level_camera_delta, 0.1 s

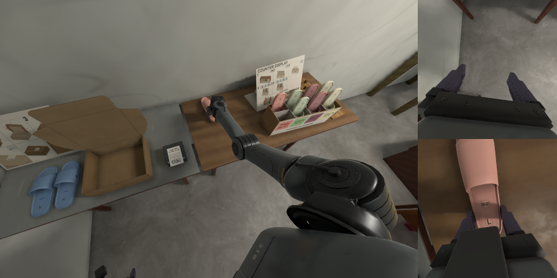R 25 793 659, -11 94 31, 94 0 34, 59. L -341 717 -203, -35 93 13, 91 30 29, 94. Base. Head -49 60. Camera 1584, 0 87 50, 100 0 0

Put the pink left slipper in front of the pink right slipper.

R501468495500500500497 L500500500 B500500500
